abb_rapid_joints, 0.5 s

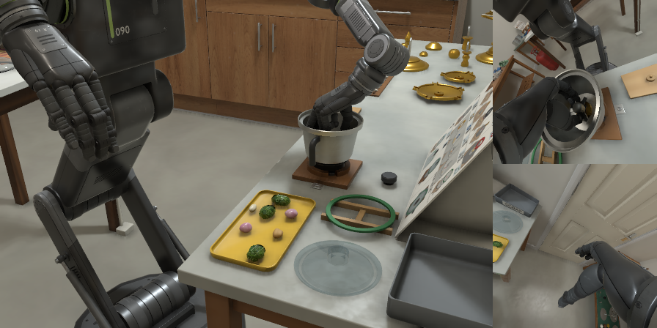R joints 51 76 -25 117 -107 86 -148, 425 -379 320, 0 0 -100, 100 0 0, 96, tips 15 -12 123, 21 106 124, 4 106 125, -13 107 122, -28 104 102. L joints 84 43 -105 78 124 -86 -117, 412 239 88, 0 0 -100, 82 57 0, 23, tips 15 -29 124, 23 -66 125, 7 -68 125, -10 -43 56, -22 -42 51. Torso joints 340. Base. Camera 991 -700 584, -59 67 -46, 76 65 -3
T_ROB_R: MoveAbsJ [50.6,76.0,-24.9,117.3,-107.4,86.2,-147.6], vmax, fine, tool0;
T_ROB_R: g_MoveTo 96.0;
T_ROB_R: Set_thumb [15.0,-12.0,123.1];
T_ROB_R: Set_index [21.1,105.6,124.2];
T_ROB_R: Set_middle [4.0,106.3,125.3];
T_ROB_R: Set_ring [-12.5,106.7,121.6];
T_ROB_R: Set_little [-28.1,104.4,102.2];
T_ROB_L: MoveAbsJ [84.3,43.5,-105.0,78.3,123.7,-85.6,-117.4], vmax, fine, tool0;
T_ROB_L: g_MoveTo 23.0;
T_ROB_L: Set_thumb [15.4,-28.7,123.9];
T_ROB_L: Set_index [23.3,-65.5,125.1];
T_ROB_L: Set_middle [6.5,-67.9,125.4];
T_ROB_L: Set_ring [-10.2,-42.6,56.0];
T_ROB_L: Set_little [-21.9,-41.8,50.6];
Set_torso [339.5];
Set_base [0.0,0.0,0.0];

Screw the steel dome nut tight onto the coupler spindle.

T_ROB_R: MoveAbsJ [50.9,75.9,-24.9,117.2,-107.3,86.5,-147.7], vmax, fine, tool0;
T_ROB_L: MoveAbsJ [86.8,62.6,-109.3,100.1,119.4,-45.3,-64.0], vmax, fine, tool0;
T_ROB_L: g_MoveTo 22.6;
T_ROB_L: Set_thumb [15.6,-28.9,123.8];
T_ROB_L: Set_index [24.0,-64.2,124.9];
T_ROB_L: Set_middle [6.5,-68.0,125.4];
T_ROB_L: Set_ring [-10.3,-42.8,56.0];
T_ROB_L: Set_little [-21.3,-41.1,51.1];
Set_torso [337.8];
